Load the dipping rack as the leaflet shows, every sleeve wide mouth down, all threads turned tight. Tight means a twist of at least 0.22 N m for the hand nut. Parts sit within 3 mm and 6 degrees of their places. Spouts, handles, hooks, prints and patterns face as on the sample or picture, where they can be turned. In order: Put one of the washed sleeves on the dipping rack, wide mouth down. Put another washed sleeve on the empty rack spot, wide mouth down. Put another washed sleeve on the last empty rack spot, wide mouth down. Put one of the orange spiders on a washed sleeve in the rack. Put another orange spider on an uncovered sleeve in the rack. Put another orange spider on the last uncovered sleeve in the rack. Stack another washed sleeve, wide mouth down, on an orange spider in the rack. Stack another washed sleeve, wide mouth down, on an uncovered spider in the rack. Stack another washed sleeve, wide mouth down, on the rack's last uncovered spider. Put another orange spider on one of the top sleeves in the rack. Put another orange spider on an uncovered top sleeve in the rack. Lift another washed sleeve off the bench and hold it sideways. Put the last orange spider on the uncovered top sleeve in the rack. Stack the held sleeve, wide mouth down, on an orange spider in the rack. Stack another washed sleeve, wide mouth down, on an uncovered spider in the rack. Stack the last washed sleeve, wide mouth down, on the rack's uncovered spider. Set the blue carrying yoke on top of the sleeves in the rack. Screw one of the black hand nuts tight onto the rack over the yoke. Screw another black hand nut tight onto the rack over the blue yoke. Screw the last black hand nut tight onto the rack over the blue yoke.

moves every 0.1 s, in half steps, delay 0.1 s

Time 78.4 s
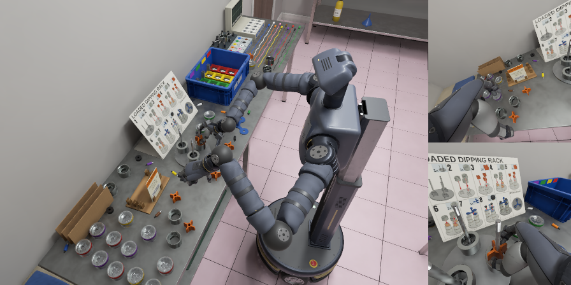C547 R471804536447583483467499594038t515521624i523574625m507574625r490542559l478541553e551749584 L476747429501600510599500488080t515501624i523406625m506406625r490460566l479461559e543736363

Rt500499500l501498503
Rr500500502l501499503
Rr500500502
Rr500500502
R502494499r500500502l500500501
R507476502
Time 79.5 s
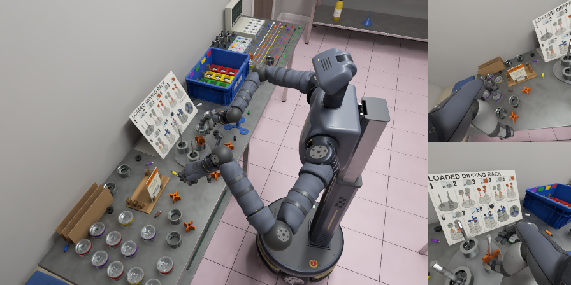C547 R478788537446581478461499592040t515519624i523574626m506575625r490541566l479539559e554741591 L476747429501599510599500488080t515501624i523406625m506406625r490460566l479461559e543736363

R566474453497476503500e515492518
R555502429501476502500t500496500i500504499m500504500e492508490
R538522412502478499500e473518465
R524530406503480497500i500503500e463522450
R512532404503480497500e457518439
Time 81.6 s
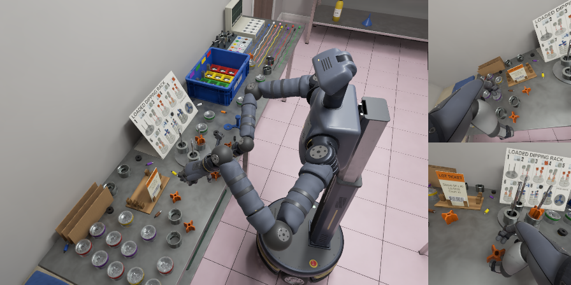C547 R492811488470588463422500563041t515519624i523575626m506575625r490541566l479539559e543753566 L476747429501600510599500488080t515501624i523406625m506406625r490460566l479461559e543736363

R502524499t500499500i500499500m501500500r500499500
R500512500t501505500i500496500m500497500r500500499
Rt501509498i500495499m500495499r500500497l500500498
Rt500499500i500501500m500499500r500500501l500500501
Rt499501501i500497501m500498501r500500501
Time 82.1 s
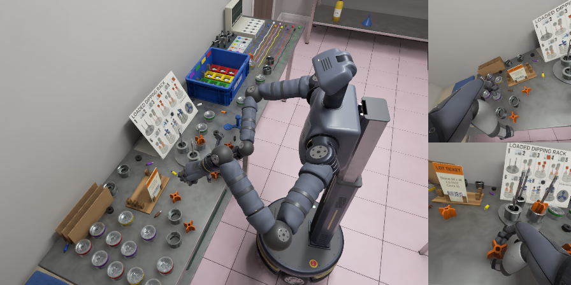C547 R492817488470588463422500563029t516527623i523569625m506571624r490541564l478539558e543755565 L476747429501599510599500488080t515501624i523406625m506406625r490460566l479461559e543736363

Rt499507501i500490501m500490501
Rm500489500
Rt501508499i500496499m500496499l501500499
Rt502517495i499493497m499494497r500500497l501500497
Rt503527489i498488495m499489494
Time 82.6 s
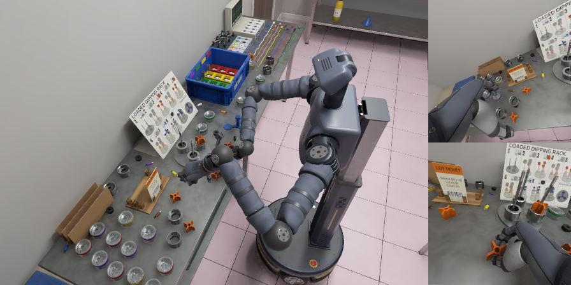C547 R492817488470588463422500563020t515529625i524564626m507565625r490540566l479539559e543755565 L476747429501599510599500488080t515501624i523406625m506406625r490460566l479461559e543736363

Rt503526489i498487495r500500497l501500497
Rt503526489i498486495m499487494r500500497l501500498
Rt502518494i499490497m499490496r500500497l500500498
Rt501517494r500500497l500500498
Rm500491496r500500497l500500498
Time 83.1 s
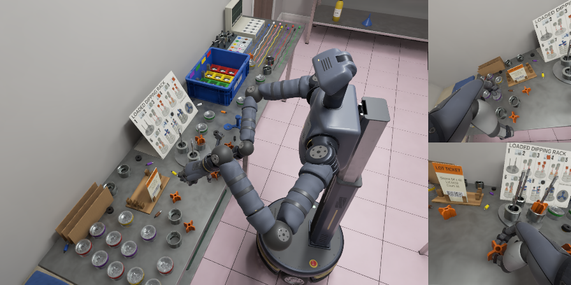C547 R492817488470588463422500563017t515532623i523563625m506565625r490540561l479539555e543755565 L476747429501599510599500488080t515501624i523406625m506406625r490460566l479461559e543736363

R500496500l500501498
R500476500r500501498l500501498
R499450503
R491428512493502498500e496462525
R484416521488502496500r499501499l500501499e498450537
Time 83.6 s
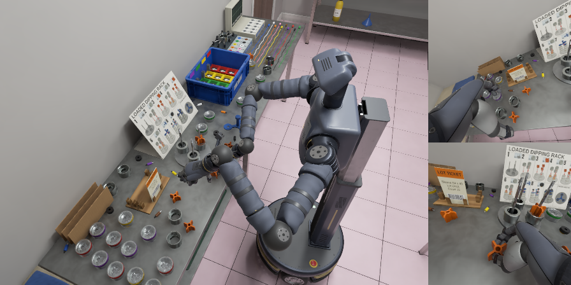C547 R491810488470588462423501563017t514532623i523563625m507565625r491541558l479541552e543751568 L476747429501599510599500488080t515501624i523406625m506406625r490460566l479461559e543736363

R475412532490504495500t502519493m499490496
R469414539492508496500t502517495r499501499l500501499
R463416539495510498500r500501499
R459418540497512499500t502517494m499491496e500454519
R455420542500516500500e498450513
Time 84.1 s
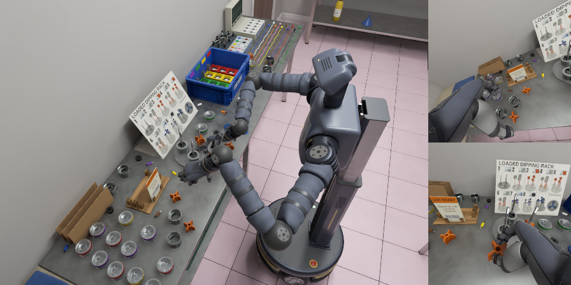C547 R483787497470585457427508568017t514531624i523563625m507565625r490542556l478542551e543738576 L476747429501600510599500488080t515501624i523406625m506406625r490460566l479461559e543736363

R454420542500518500500e496450506
R451424541503520501500
R449432542505524502500
R451448535506530506500
R458468530509532507500
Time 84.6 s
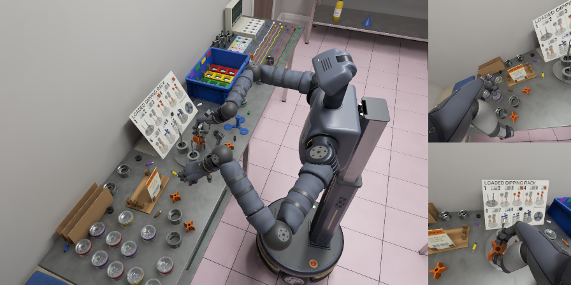C547 R470767509461586466442506581017t514532623i523563625m507565624r490542556l478542551e541728574 L476747429501600510599500488080t515501624i523406625m506406625r490460566l479461559e543736363

R471492519509532507500t503519493m499490496
R481514511509530507500t503518494i500491497m499491497
R491528503508522505500t503519493e488506468
R498530501505512502500t502518494
R500518500
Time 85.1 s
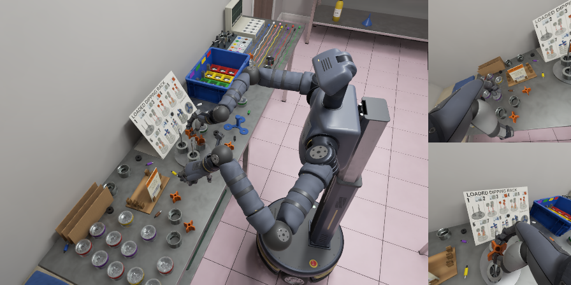C547 R463768513450585484463496593017t515532623i524563625m507565625r490542556l478542551e538728566 L475747429501599510599500488080t515501624i523406625m506406625r490460566l479461559e543736363

Rm499490496
hold
hold
hold
hold
R500500500498502501500
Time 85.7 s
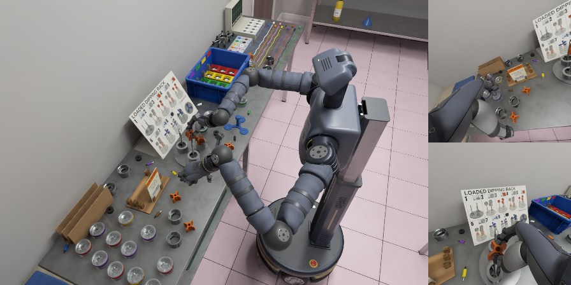C547 R463770513450585484464496593017t514532623i524563625m507565625r490542556l478542551e538729565 L476747429501599510599500488080t515501624i523406625m506406625r490460566l479461559e543736363

R500504500496504501500
R502508499496506499500
R502508499
R500508500497502499500
R500508500t504518494
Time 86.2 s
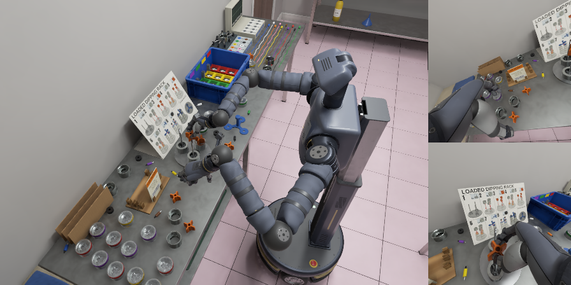C547 R463771513450585484467498594017t514532623i524563625m507565625r490542556l478542551e538730565 L476747429501599510599500488080t515501624i523406625m506406625r490460566l479461559e543736363

R501510502
R501510502
R500508500
hold
hold
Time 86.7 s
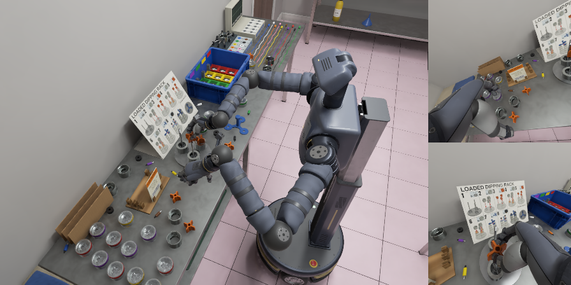C547 R463774513450585483467499595017t515532623i524563625m507565625r490542556l478542551e538732565 L476747429501599510599500488080t515501624i523406625m506406625r490460566l479461559e543736363

hold
R500522500
R500546500
R500560500e500526494
R500562500
R500562500
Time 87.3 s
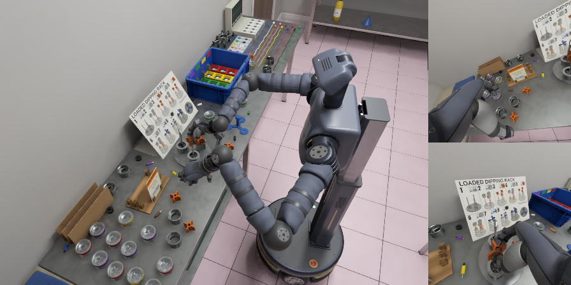C547 R463783513450585484467499595017t515532623i524563625m507565625r490542556l478542551e538737564 L476747429501600510599500488080t515501624i523406625m506406625r490460566l479461559e543736363

R501564502502502499500
R501562502
R500558500e502524489
R500544500
R500530500
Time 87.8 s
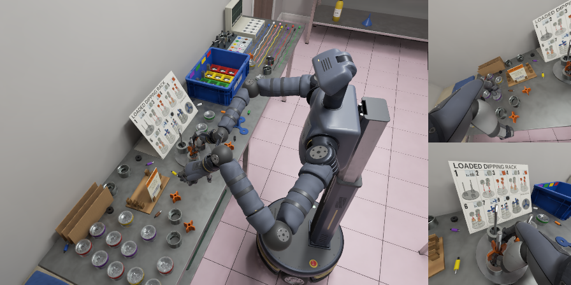C547 R463798513450585485468498595017t515532623i524563625m507565625r490542556l478542551e539744562 L475747429501599510599500488080t515501624i523406625m506406625r490460566l479461559e543736363

R501522502
R500516500
hold
hold
Rt502519493m498489495
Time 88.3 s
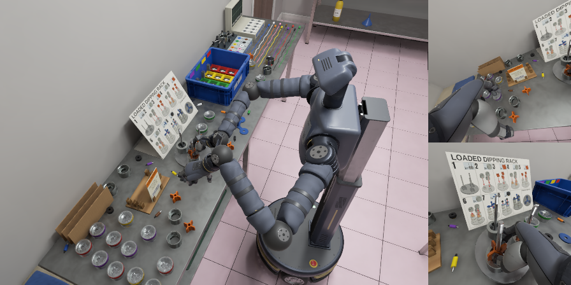C547 R463804513450585485468498595017t515532623i524563625m507565625r490542556l478542551e539747561 L476747429501600510599500488080t515501624i523406625m506406625r490460566l479461559e543736363

hold
Rt502516495i499492498m499491497
Rt501505499i500497499m500497499
Rt500499500i500501500m501501500
Rt500498500i500502500m500502500
Rt500497500i500503500m500503500
Rt500496500i500504500m500504500
Rt500491500i500509500m500508500r500500503l501498502
Ri500507500m500506500r500499504l501497503
